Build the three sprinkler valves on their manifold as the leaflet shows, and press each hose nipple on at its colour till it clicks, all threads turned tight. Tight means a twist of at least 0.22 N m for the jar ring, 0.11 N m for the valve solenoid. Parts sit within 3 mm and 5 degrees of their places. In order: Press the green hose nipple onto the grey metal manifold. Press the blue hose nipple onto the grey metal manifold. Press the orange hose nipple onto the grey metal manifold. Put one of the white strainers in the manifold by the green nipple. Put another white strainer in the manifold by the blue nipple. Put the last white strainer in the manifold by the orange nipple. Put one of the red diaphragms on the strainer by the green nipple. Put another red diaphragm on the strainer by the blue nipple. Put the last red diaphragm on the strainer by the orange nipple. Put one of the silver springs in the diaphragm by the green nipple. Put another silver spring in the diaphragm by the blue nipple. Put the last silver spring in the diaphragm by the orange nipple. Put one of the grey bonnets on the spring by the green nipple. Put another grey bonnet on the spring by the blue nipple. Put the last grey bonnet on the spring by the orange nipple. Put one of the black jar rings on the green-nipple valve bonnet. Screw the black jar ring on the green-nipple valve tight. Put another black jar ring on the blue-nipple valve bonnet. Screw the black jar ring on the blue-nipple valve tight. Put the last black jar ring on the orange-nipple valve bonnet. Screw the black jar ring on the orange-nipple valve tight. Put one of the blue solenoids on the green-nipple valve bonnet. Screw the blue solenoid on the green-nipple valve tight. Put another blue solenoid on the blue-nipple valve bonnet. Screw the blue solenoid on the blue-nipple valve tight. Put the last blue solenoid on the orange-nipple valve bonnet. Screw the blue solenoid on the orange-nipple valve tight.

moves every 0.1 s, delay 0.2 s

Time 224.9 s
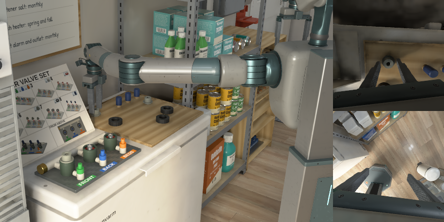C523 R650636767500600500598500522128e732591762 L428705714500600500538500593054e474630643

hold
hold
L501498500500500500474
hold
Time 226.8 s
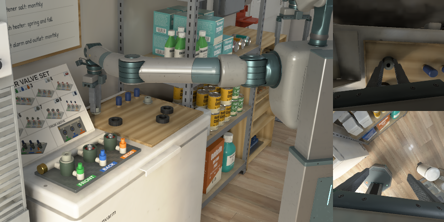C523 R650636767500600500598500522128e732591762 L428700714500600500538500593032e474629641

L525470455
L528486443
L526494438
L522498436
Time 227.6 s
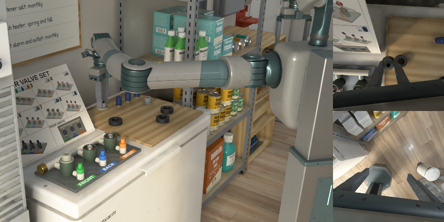C523 R650636767500600500598500522128e732591762 L440685682499600500538500593032e480624606

L501500433e526498455
L499499433e527499458
L498499433e526499463
L498499433e527498465
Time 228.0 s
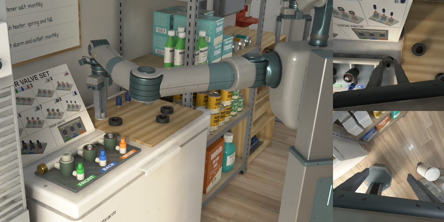C523 R650636767500600500598500522128e732591762 L441685654500600500538500593032e491624583

L498498434e526501468
L498498435
L498499439
L498500450
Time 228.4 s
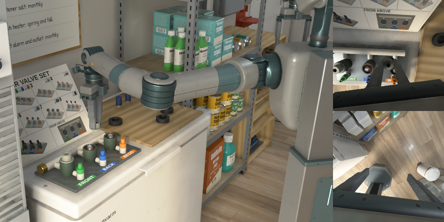C523 R650636767500600500598500522128e732590762 L439685630500600500538500593032e501624569

L499498464
L500498480
hold
L501499497
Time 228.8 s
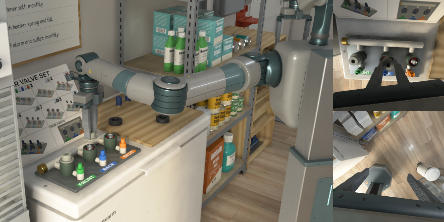C523 R650636767500600500598500522128e732590763 L438685614500600501538499592032e506624564

hold
hold
hold
L501506500
L500514500
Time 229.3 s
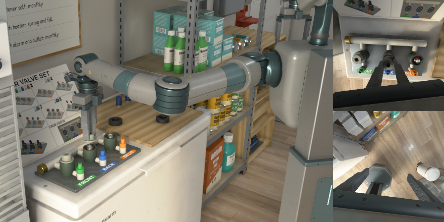C523 R650636767500600500598500522128e732590763 L437685612500600500538500593032e507623563

L500517500
L500514500
L501511500e500508500
L501509500
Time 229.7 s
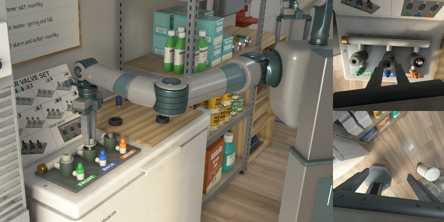C523 R650636767500600500598500522128e732590763 L437691612500600500538500593032e507625563

L502505499
hold
hold
hold
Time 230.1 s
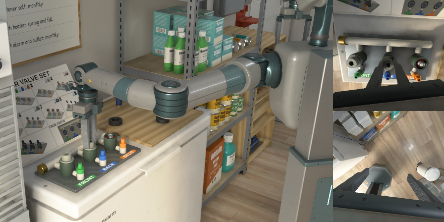C523 R650636767500600500598500522128e732591762 L437693612500600500538500593032e507627563

L501499499500500500512
hold
L501497500
L501487500
L502475503500500500510
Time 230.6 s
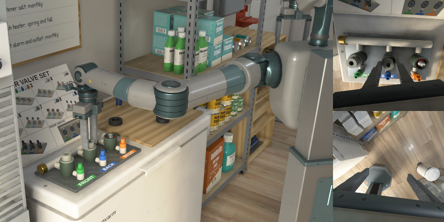C523 R650636767500600500598500522128e732591762 L437693612500600500538500593044e507627563

L506469516
L511470532
L515480547
L518490556e482501518
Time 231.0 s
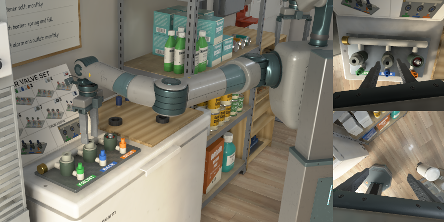C523 R650636767500600500598500522128e732591762 L438686614500600500538500593054e506624564

L520497560
L520499561
L520499560
L520498561e475503531
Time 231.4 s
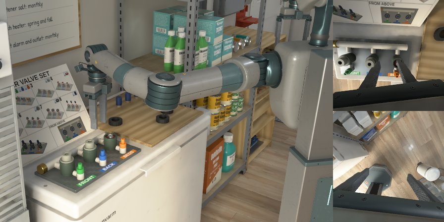C523 R650636767500600500598500522128e732591762 L444682633500600499538501593054e500623570

L520498561
L520498561
L520499561
L520499561
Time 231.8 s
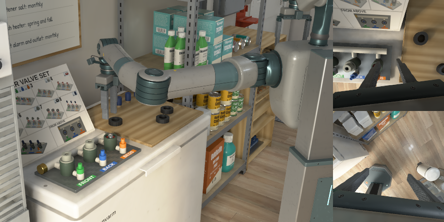C523 R650636767500600500598500522128e732590762 L452681656500600499538501593054e492623581

L520499561e476505546
L520499561
L520498561
L520498561
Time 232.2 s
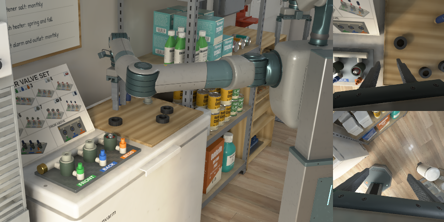C523 R650636767500600500598500522128e732591762 L459682678500600499538501593054e483623597

L520499561
L520499561
L520499560
L520499560
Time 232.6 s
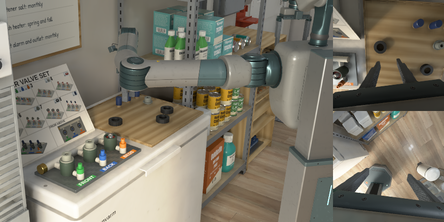C523 R650636767500600500598500522128e732591762 L468682703500600499538500593054e476625622

L520499561
L520499561e498502562
L520500561e501501563
L519502560501500501500e505502561
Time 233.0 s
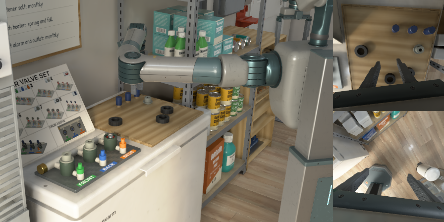C523 R650636767500600500598500522128e732590762 L475682726501600499538500593054e474627645

L519508557e507504557
L517514551
L512519535
L507520519
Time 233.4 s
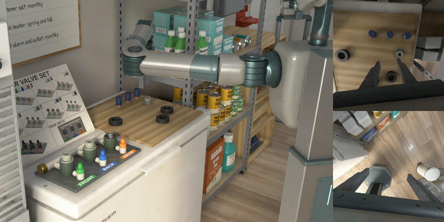C523 R650636767500600500598500522128e732591762 L482683745500600499538501593054e476628661

L503514507
hold
hold
hold
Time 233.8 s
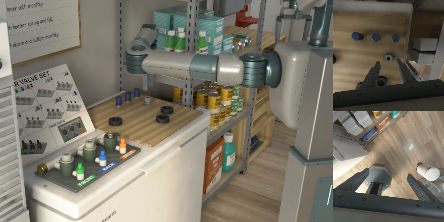C523 R650636767500600500598500522128e732591762 L485691755500600500538500593054e478630670

hold
L501510499
L501522499
L501531498
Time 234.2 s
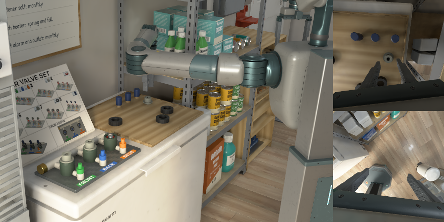C523 R650636767500600500598500522128e732591762 L485691755500600500538500593054e478630670

L501531499
L502525499
L502518499
L501509499
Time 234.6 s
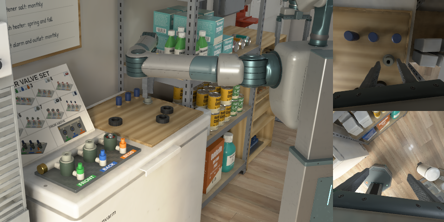C523 R650636767500600500598500522128e732591762 L485702755500600500538500593054e479635670

L501503499
hold
hold
L501498500500500500474
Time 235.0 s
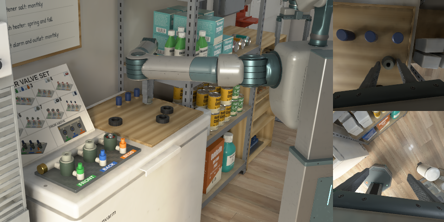C523 R650636767500600500598500522128e732591762 L485706755500600500538500593054e479636670

hold
hold
hold
hold
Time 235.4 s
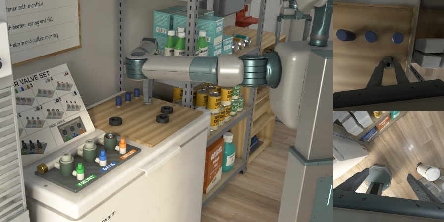C523 R650636767500600500598500522128e732591762 L485706755500600500538500593032e479636670

L501499499500500500495
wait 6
L501487499
L501474498
L500457493
L498450484e497482490
L494455468e494483475
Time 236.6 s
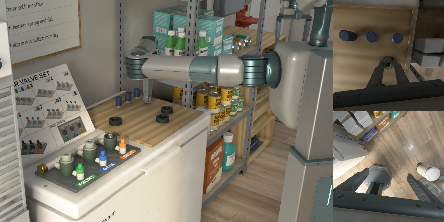C523 R650636767500600500598500522128e732591762 L485700755500600500538500593032e478633669

L491468454e492486460
L488484443
L487492439
L487497437
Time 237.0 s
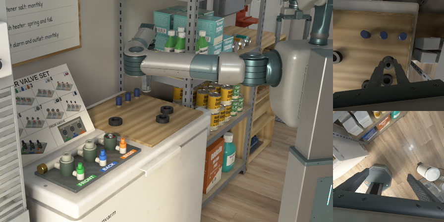C523 R650636767500600500598500522128e732591762 L482686743500600500538500593032e475628655

L487499437
L487499437
L487499438
L486498438
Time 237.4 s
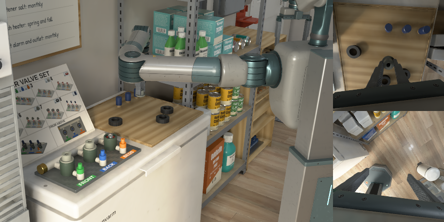C523 R650636767500600500598500522128e732591762 L476685720500600500538500593032e475627632

L486499438
L487499437
L487499437e518496447
L487498437e521496449
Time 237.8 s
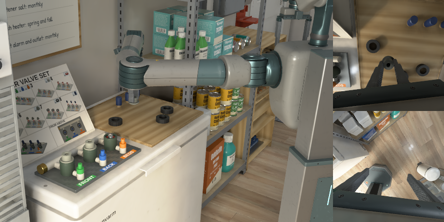C523 R650636767500600500598500522128e732591762 L470685698500600500538500593032e479624610

L487498438e523499450
L487499438
L486499438
L486499437
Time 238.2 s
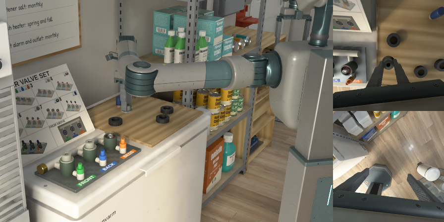C523 R650636767500600500598500522128e732591762 L464685675500600500538500593032e487623590

L487498437e528498461
L488498440
L488499444
L490499454
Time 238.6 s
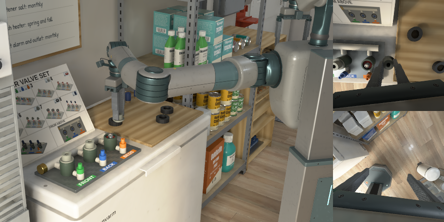C523 R650636767500600500598500522128e732590762 L457685652500600500538500593032e497622574

L493499467
L497499482
hold
L501498498
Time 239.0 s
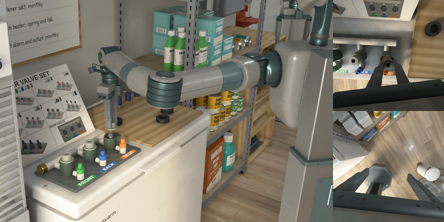C523 R650636767500600500598500522128e732591762 L453685637500600500538500593032e503621567

hold
hold
L501507499e499504501
L501514500e498507502
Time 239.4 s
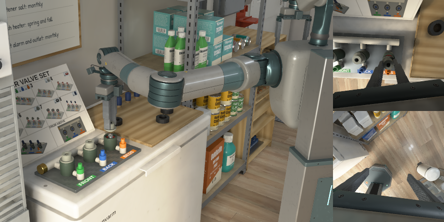C523 R650636767500600500598500522128e732591762 L453685636500600500538500593032e503621567

L501516500
L501513500
L501511499
L501509499
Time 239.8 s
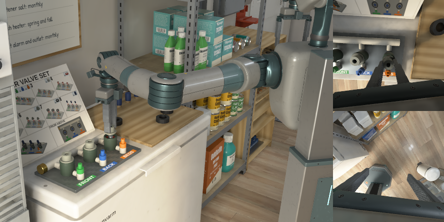C523 R650636767500600500598500522128e732591762 L453689636500600500538500593032e503622567

L501505499
L501502499
hold
hold
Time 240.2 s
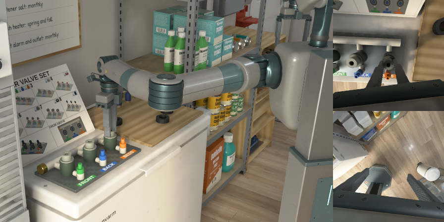C523 R650636767500600500598500522128e732591762 L453693636500600500538500593032e503623567

L501500500500500500512
hold
hold
hold
L502492499
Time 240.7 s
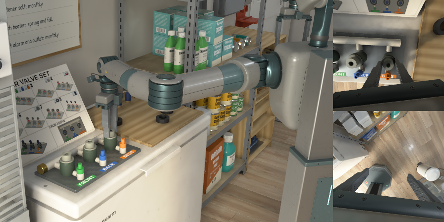C523 R650636767500600500598500522128e732591762 L453694636500600500538500593044e503623567

L501480499
L501470506500498501536
L500468516500493500500e490496510
L500475531500488500500e481499520
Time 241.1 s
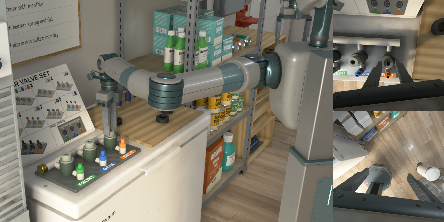C523 R650636767500600500598500522128e732591762 L453690636500600500538500593044e503622567

L498486545500482500500e473499531
L498495553500479500500e470500537
L498498557500478500500e468502543
L499498557500478500500e470502544
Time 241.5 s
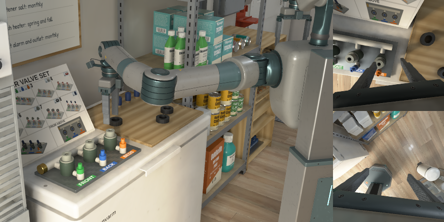C523 R650636767500600500598500522128e732591762 L453682649500600500521500598080e498621574

L499498558501478500500e471503547
L499500558501478501500e473504549
L498503559501479501500e475507550
L498507555500479501500
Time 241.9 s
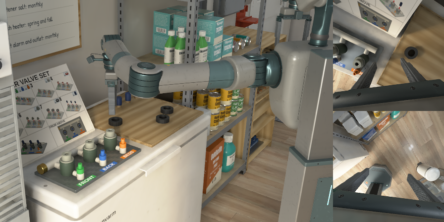C523 R650636767500600500598500522128e732591762 L452682673500600500490500599080e485622594

L498512548501478500500
L500516535501482500500
L501519521
L501516510
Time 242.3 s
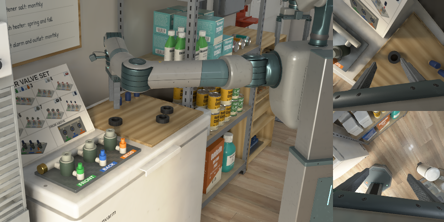C523 R650636767500600500598500522128e732591762 L452685690500600500466500594080e479624608

L501509504
hold
hold
hold
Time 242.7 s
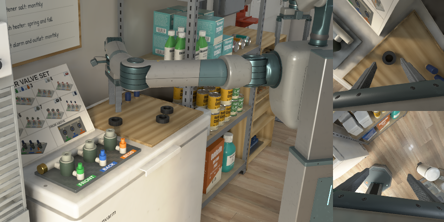C523 R650636767500600500598500522128e732591762 L452691694500600500461500592080e478624613

L501507500
L502517500
L502526501
L501529500
L501527500
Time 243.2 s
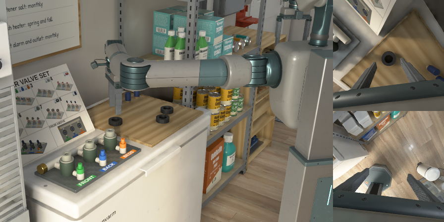C523 R650636767500600500598500522128e732591762 L452696694500600500462500592080e478625613

L501525499
L501519500
L501513499
L501506500
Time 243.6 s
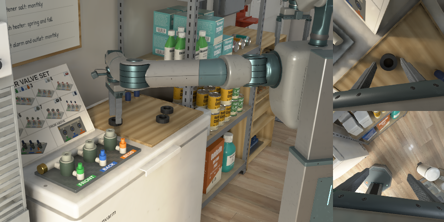C523 R650636767500600500598500522128e732591762 L452705695500600500462500592080e478625614

hold
hold
hold
L501499499500500500475
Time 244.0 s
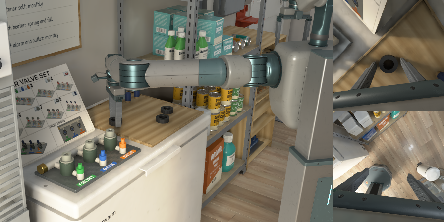C523 R650636767500600500598500522128e732591762 L452708695500600500462500592080e477625614

hold
hold
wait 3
L502486499
L501473499
